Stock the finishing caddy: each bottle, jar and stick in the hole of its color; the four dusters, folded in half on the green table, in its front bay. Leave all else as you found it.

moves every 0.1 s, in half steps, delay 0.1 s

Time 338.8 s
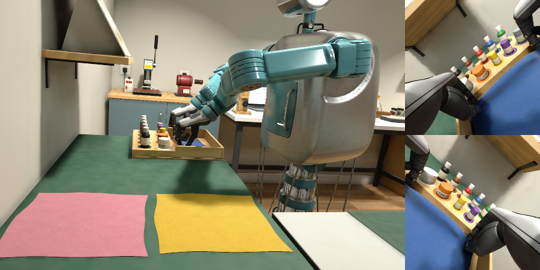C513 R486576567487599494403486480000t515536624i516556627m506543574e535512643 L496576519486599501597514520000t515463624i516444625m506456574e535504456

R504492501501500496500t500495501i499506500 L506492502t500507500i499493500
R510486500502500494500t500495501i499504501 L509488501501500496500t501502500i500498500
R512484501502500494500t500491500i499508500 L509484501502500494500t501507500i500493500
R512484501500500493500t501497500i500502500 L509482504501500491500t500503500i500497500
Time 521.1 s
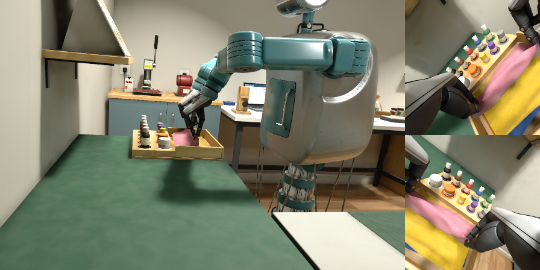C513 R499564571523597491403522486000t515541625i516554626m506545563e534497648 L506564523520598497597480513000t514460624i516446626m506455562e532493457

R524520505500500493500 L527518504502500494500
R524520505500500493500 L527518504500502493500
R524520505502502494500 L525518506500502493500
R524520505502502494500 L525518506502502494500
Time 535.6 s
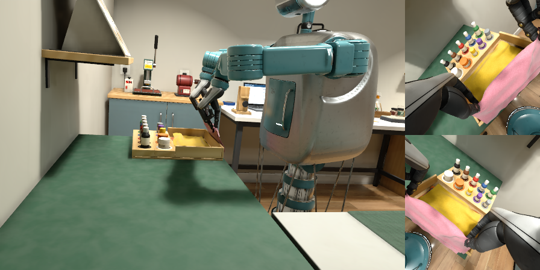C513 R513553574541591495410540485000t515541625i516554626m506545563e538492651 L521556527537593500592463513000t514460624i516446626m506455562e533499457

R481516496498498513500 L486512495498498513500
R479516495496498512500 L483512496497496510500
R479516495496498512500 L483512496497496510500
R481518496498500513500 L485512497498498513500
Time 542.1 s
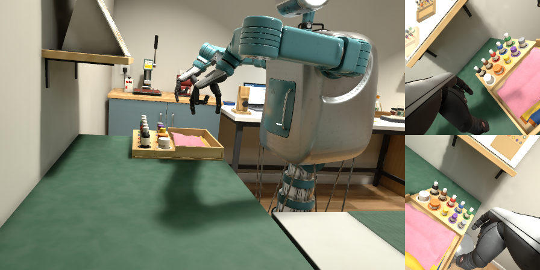C513 R493539581511599489402509482045t515505624i515588625m506543574e547489656 L512539505510599496598491517046t515495624i515411625m506456574e538485438

R502480536t500498500i500502500 L521482456500500497500t500503500i500497500
R502482536502500497500t500493500i500507500 L521482456501500496500t500506500i500494500
R502482536t500497500i500503500 L521480456501500496500t500503500i500497500
R502482536501500496500t500493500i500506500 L521480456t500506500i500495500
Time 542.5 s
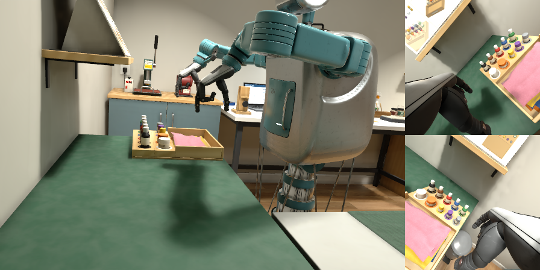C513 R493535589514598489402512482054t515500624i515594626m506543574e554488659 L517535496512599496598489517056t515501625i515405626m506456574e544483429

R502480536t500497500i500502500 L521480456500500497500t500503500
R502480536501500498500t500495499i500505499 L523482457501500496500t501505499i501495499e537484462
R502482536502500497500t500497500 L520482458501500496500
R501482533t500495499i500505499 L519482459t500504499i500496499
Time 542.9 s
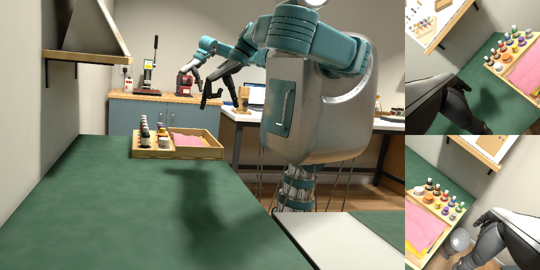C513 R494531597516598489403514482063t515494624i515599625m506543574e559488660 L522531486514599497598487517064t515507624i515399625m506456574e551481419

R501484530t500499500i500501500 L518484464500500497500i500498499
R501488523501500498500t500497499i500503499 L513488475500500497500t500503499i500497499
R501492516 L509494484
R500496507 L503498492t500501500
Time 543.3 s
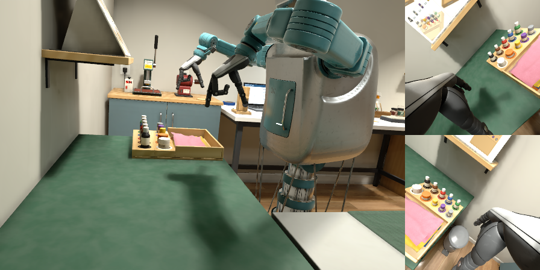C513 R494528603517598490403515482069t515490623i515604624m506543574e563488661 L526528479516599497597485517070t515511623i515396624m506456574e559479413

hold
hold
L500500500
hold
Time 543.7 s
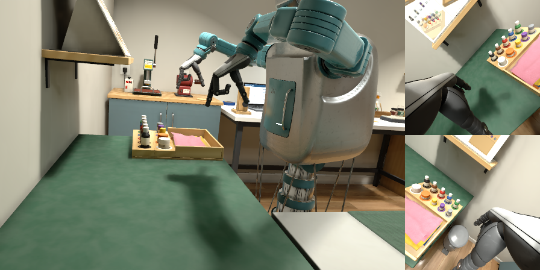C513 R494527604518598490403516482071t515488623i515604624m506543574e563488661 L526527478516599497597485517072t515512623i515394624m506456574e560479412

hold
hold
hold
hold
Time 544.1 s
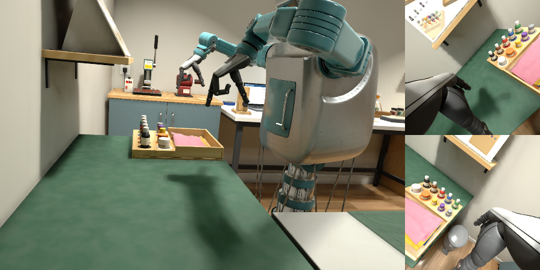C513 R494527604518598490403516482071t515488623i515604624m506543574e563488661 L526527478516599497597485517072t515512623i515394624m506456574e560479412

hold
hold
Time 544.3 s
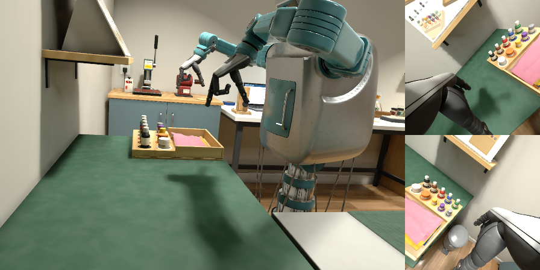C513 R494527604518598490403516482071t515488623i515604624m506543574e563488661 L526527478516599497597485517072t515512623i515394624m506456574e560479412

hold
hold
hold
hold
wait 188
done
